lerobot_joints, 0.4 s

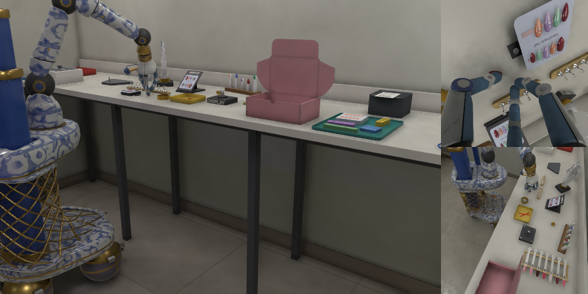R joints 57 16 4 106 24 52 -81, 402 -316 829, 36 9 -93, 90 22 37, 18, tips 0 -34 145, 8 4 147, -7 5 147. Torso joints 331. Base. Camera -1387 -1100 1153, 92 23 -30, 24 -97 -1
{"j1.pos": 57.3, "j2.pos": 16.3, "j3.pos": 4.5, "j4.pos": 106.1, "j5.pos": 24.4, "j6.pos": 51.5, "j7.pos": -80.9, "grip.pos": 13, "thumb_x.pos": 0.0, "thumb_y.pos": -33.6, "thumb_z.pos": 145.4, "index_x.pos": 7.6, "index_y.pos": 4.3, "index_z.pos": 146.9, "middle_x.pos": -7.4, "middle_y.pos": 4.5, "middle_z.pos": 146.8, "t1.pos": 331.0, "forward.pos": 0.0, "left.pos": 0.0, "turn_left.pos": 0.0}

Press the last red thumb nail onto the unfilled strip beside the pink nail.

{"j1.pos": 57.1, "j2.pos": 15.7, "j3.pos": 4.1, "j4.pos": 107.1, "j5.pos": 24.6, "j6.pos": 50.4, "j7.pos": -79.2, "grip.pos": 14, "thumb_x.pos": 0.0, "thumb_y.pos": -36.9, "thumb_z.pos": 146.1, "index_x.pos": 6.5, "index_y.pos": 4.4, "index_z.pos": 146.7, "middle_x.pos": -7.5, "middle_y.pos": 4.7, "middle_z.pos": 146.5, "t1.pos": 330.9, "forward.pos": 0.0, "left.pos": 0.0, "turn_left.pos": 0.0}
